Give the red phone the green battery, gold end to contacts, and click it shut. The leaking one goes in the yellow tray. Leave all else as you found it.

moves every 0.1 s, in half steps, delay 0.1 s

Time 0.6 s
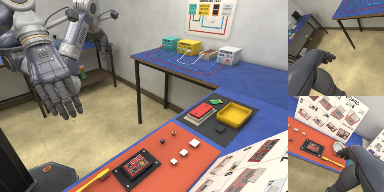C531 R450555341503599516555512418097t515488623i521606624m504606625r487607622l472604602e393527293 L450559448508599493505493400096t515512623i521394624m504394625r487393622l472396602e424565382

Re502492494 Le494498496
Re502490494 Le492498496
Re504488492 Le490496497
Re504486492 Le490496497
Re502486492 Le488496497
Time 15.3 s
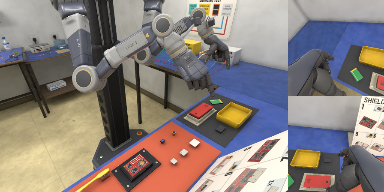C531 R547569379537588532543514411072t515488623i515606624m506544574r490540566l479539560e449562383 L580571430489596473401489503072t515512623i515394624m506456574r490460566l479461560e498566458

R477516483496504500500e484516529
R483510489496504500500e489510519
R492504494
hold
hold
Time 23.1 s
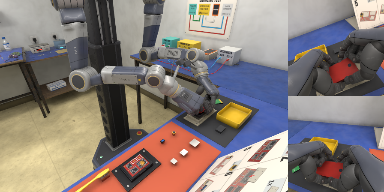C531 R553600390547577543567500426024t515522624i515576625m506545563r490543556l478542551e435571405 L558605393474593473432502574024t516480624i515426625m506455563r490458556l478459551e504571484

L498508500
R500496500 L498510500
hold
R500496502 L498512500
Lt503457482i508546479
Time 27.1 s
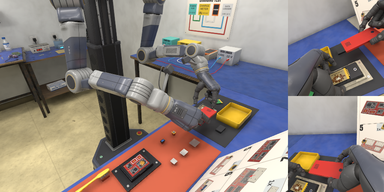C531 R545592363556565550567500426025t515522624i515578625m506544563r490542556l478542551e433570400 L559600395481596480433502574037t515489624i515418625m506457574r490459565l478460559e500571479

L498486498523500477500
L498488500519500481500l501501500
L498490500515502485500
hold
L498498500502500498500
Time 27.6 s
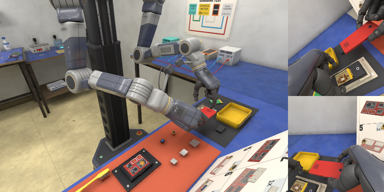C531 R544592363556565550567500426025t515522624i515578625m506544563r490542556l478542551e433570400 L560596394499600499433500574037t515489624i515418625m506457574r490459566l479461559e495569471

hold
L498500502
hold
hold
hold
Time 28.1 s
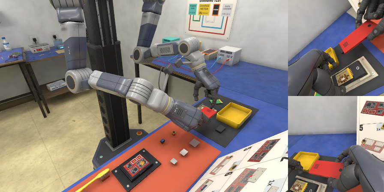C531 R544592363556565550567500426025t515522624i515578625m506544563r490542556l478542551e433570400 L560596394500600500433500574037t515489624i515418625m506457574r491459566l479461559e495569471

R498498504
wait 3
Li500499500
Lt500505501i500493501
Rt500513497m500501500r500501500 Lt500513501i500485500
Lt500519499i500481498
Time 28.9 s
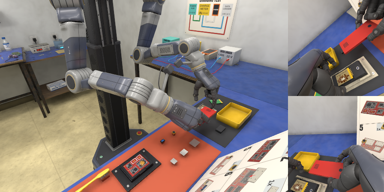C531 R544592363556565550567500426025t515522624i515578625m506545563r490542556l478542551e433570400 L560596394500600500433500574043t515493625i515413626m506457574r491459566l479461559e495569471

Lt501517498i501485498
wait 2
Lt500501500
hold
L500500502t500492501i500513501
L500504502t500487502i500516500
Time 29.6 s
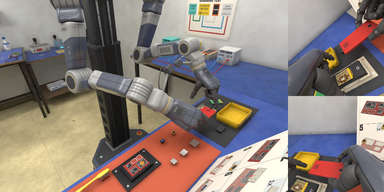C531 R544592363556565550567500426025t514522624i515578625m506545563r490543556l478542551e433570400 L560596394500600500433500574072t515513623i516395624m506457574r491459566l479461559e495569471

L500506502t500486501i500514495
L498506502i500514484
L498506502i501512484
L500508502t500499497i501510490
L500510502t500494492i500503497
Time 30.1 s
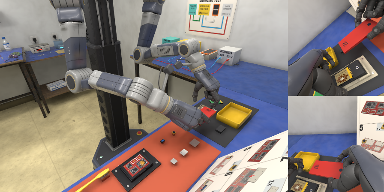C531 R544592363556565550567500426025t514522624i515578625m506545563r490543556l478542551e433570400 L560598394500600500433500574043t515496625i516420614m506457574r491459566l479461559e496569472

L500510502500500498500t500488484i500503500
L498510502t500489485i500502500
L498510502t500491490
L500510502t499502502i500503499
L500512502t500498500i501505498m500500498r500500498l500499498
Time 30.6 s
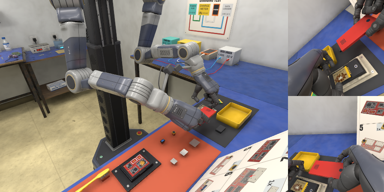C531 R544592363556565550567500426025t514522624i515578625m506545563r490543556l478542551e433570400 L560601394500600500433500574026t516483608i516427608m506457574r491459566l479461559e497569474

Rt502513498 L500512502t501499498i500500499m500500501r499500500l500499500
L500510502t501495496i500501500m499500500r500500499e496500498
L498508502t500494497i500502500m500500497r500500497l500500498
L498506502t500499500i499498501m500500501r500500501l500501501
L500506502
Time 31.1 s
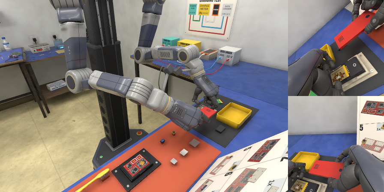C531 R544592363556565550567500426025t515522624i515577625m506545563r490543556l478542551e433570400 L560604394500600500433500574022t516480607i517430607m506457573r490459565l479460559e497570475

L500506502m500500502l500500502
L498504502i500499500
L498504502
hold
L498502502
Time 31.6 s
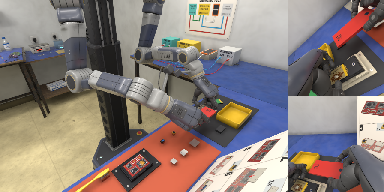C531 R544592363556565550567500426025t515522624i515577625m506545563r490543556l478542551e433570400 L560606395500600500433500574022t516479607i517427608m506457574r490460566l479461560e497570476

L498502502
L500502502
L500502500
L498502500
L498502502
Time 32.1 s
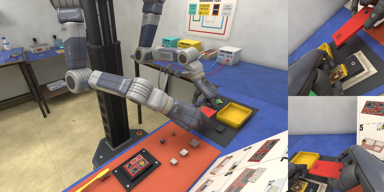C531 R544592363556565550567500426025t515522624i515577625m506545563r490543556l478542551e433570400 L560607394500600500433500574022t516479607i517427608m506457574r490460566l479461560e497570476

L498502502
L498502502
hold
hold
Lt501495499i501504500
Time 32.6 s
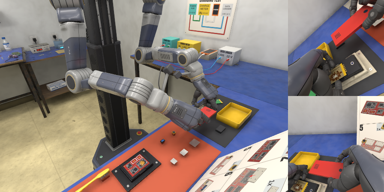C531 R544592363556565550567500426025t515522624i515577625m506545563r490543556l478542551e433570400 L560608394500600500433500574022t516479607i517427608m506457574r490460566l479461560e498570476

Li501505500
Li501505500
Lt500502500i500502500
Lt500500499i500502499r500500499l500500499
Lt500497499i500503498m500500497r500500497l500500498
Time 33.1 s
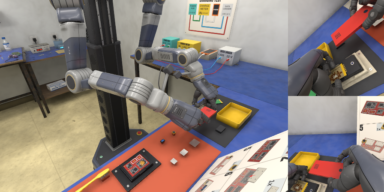C531 R544592363556565550567500426025t515522624i515577625m506545563r490543556l478542551e433570400 L560607394500600500433500574018t517477606i517432608m506457574r490460566l478461560e498570476

Ll501500497
Lt500496499i500504499m500500497r500500497
Lt500496499i501506499m500500497r500500497l501499498
L500500502t500495499i501507498m500500497r500500497l500500498
Lm500500497r500500497l500500498
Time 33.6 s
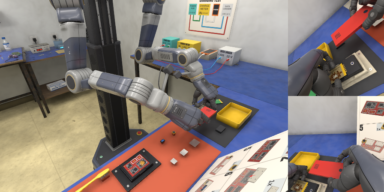C531 R544592363556565550567500426025t515522624i515577625m506545563r490543556l478542551e433570400 L560607394500600500433500574017t517476606i517431608m506457570r490460562l479460556e498570476

L500500502t500494498i501507497m500500497r500500497l500500498
L500496502
L500490502m500500497r500499498l500499498
L500484502
L500480502
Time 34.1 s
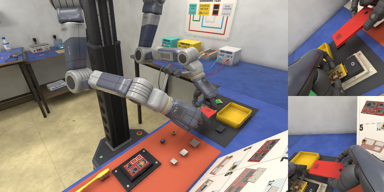C531 R544592363556565550567500426025t515522624i515577625m506545563r490543556l478542551e433570400 L560606394500600500433500574017t517476607i517432608m506456565r490459558l478460553e497570476

L506468500500492500500m500499498r500499498l500499498
L516460497500482500500
L532470492500466500500
L545486489500450500500m500499500r499499499
L553496487500444500500e477462413
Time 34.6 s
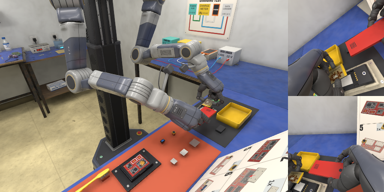C531 R544592363556565550567500426025t515522624i515577625m506545563r490543556l478542551e433570400 L564599394500600500423500564017t517476607i517432608m506455563r490458556l478458551e493567466

L555500487500442498500e489458414
L553502489500442498500e503458418
R500500502 L553502489500442498500
L553500487500442498500
L551500487500444498500
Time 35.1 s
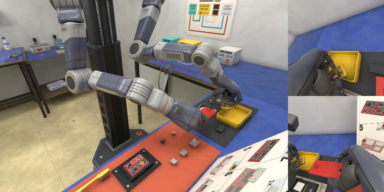C531 R544592363556565550567500426025t515522624i515577625m506545563r490543556l478542551e433570400 L581599389500600501400500509018t517476607i517432608m506455563r490457556l478458551e492556443

L546500491500452498500
L536498494500464498500
L518498499498480500500
L504498502
hold
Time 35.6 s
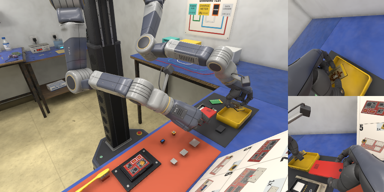C531 R545592363556565550567500426025t515522624i515577625m506545563r490543556l478542551e433570400 L590599387500600500403500476018t517476607i517432608m506455563r490457556l478458551e502548431

R498498502
L498504502
L498520502
L500538502
L500544502
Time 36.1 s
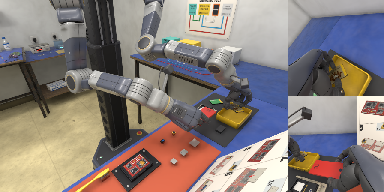C531 R544592363556565550567500426025t515522624i515577625m506545563r490543556l478542551e433570400 L590602387500600500403500476018t517476607i517432608m506455563r490457556l478458551e502549432

L498540502
L498532502
L500522502t500495498i501505498
L500510502t500498499i500502499
Lt500501500i500499500e500494494
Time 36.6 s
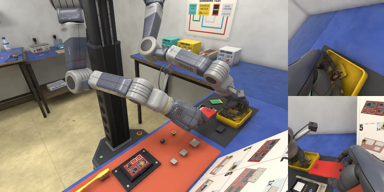C531 R544592363556565550567500426025t515522624i515577625m506545563r490543556l478542551e433570400 L590611387500600500403500476018t517476607i517432608m506455563r490457556l478458551e505551434

Lt500503500i500498500
Lt500504500i500496500
Li499496500m500500501r500500501l500500501
Lm500501505r500500503l500501504
Lm500502507r501503505l500501503
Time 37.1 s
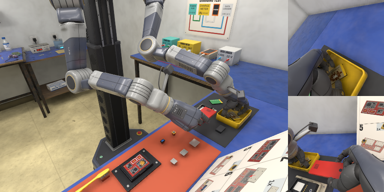C531 R544592363556565550567500426025t515522624i515577625m506545563r490543556l478542551e433570400 L590612387500600500403500476024t517480607i517427608m506455564r490458556l478458551e504550433

Lm500501508r500502506l501502505
Lr500501503l501500503
Lm500500504r500500502l500500503
Lr500500502l500500502
hold
L498494502r500500502
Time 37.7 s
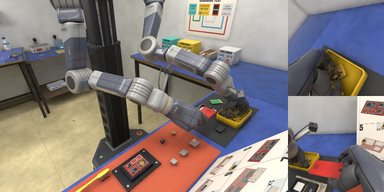C531 R544592363556565550567500426025t515522624i515577625m506545563r490543556l478542551e433570400 L590612387500600500403500476023t517480607i516427608m506457574r490460563l478460558e504550433

L498474502r500500502l501500501
L498454504500496500500t499502500i500498500r500500502
L495450516500476498500
L490460533500454500500i500498500l500501501
L487480549500436500500
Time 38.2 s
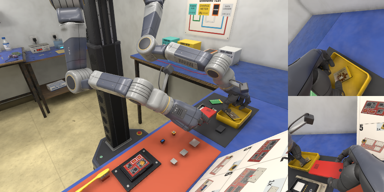C531 R544592363556565550567500426025t515522624i515577625m506545563r490543556l478542551e433570400 L589604389501600500405501469025t516481607i516425608m506457574r490460566l479460559e503549432

L485498559500422500500e519476477
L483506561500416500500e527472474
L483506561500416500500e535474476
L483504561500416500500e541476476
L483504559500416502500
